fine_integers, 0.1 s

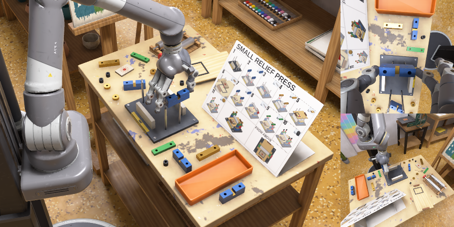R 480 221 191, 6 -12 -99, -92 -39 -1, 84, tips 0 -55 176, 30 98 175, 0 53 178, -30 98 175. Base. Camera 237 -964 1305, 13 69 -71, 98 -18 0
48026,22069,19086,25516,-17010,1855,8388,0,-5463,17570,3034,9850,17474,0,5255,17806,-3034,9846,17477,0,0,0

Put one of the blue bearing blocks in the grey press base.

46594,23172,18372,25259,-17312,1716,6897,0,-3673,17395,3034,9450,17574,0,2657,17410,-3034,9446,17577,1,0,-1
